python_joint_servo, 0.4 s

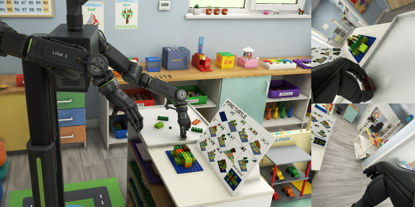R joints 56 139 -60 144 83 -44 46, 278 -442 421, -1 0 -100, 92 -39 -1, 81, tips 13 -10 103, 18 89 104, 3 90 105, -11 90 102, -24 88 86. L joints 42 22 -41 35 87 -62 -106, 562 221 32, 14 -1 -99, -7 100 -2, 27, tips 13 -19 105, 20 -58 106, 6 -58 105, -8 -36 47, -19 -35 43. Torso joints 837. Base. Camera 311 -1398 910, 5 92 -40, 100 -4 5
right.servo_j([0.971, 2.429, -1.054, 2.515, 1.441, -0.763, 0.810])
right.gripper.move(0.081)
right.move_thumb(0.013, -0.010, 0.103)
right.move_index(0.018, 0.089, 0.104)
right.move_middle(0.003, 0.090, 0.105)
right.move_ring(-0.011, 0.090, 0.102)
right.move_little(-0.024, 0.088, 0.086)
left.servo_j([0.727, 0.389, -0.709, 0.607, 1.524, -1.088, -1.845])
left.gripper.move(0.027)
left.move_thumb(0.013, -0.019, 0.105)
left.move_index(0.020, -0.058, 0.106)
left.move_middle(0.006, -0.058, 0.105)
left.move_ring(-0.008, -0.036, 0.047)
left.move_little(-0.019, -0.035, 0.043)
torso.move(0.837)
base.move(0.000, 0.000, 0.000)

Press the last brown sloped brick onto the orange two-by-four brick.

left.servo_j([0.738, 0.364, -0.703, 0.545, 1.525, -1.079, -1.887])
left.gripper.move(0.012)
left.move_thumb(0.015, -0.040, 0.098)
left.move_index(0.019, -0.048, 0.103)
left.move_middle(0.005, -0.049, 0.102)
left.move_little(-0.018, -0.034, 0.043)
